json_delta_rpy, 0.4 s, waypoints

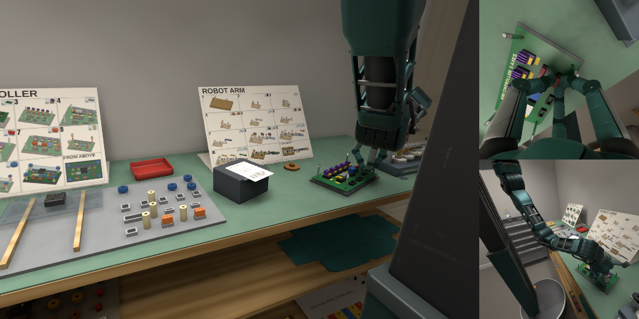R 344 -437 44, 10 -7 -99, -97 -22 -8, 1, tips 0 -13 151, 6 3 149, -5 3 150. Base. Camera -167 290 365, 83 -43 -36, -45 -89 3

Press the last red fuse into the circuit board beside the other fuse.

{"arm": {"position": {"x": 0.7, "y": 0.6, "z": -4.1}, "rotation": {"roll": 0.1, "pitch": 0.0, "yaw": 0.0}, "grip": 0.19, "thumb": {"thumb_x": 0.0, "thumb_y": 28.0, "thumb_z": -18.0}, "index": {"index_x": -28.0, "index_y": -16.0, "index_z": -26.0}, "middle": {"middle_x": 28.9, "middle_y": -16.9, "middle_z": -27.9}}, "base": {"forward": 0.1, "left": 0.0, "turn_left": 0.0}}
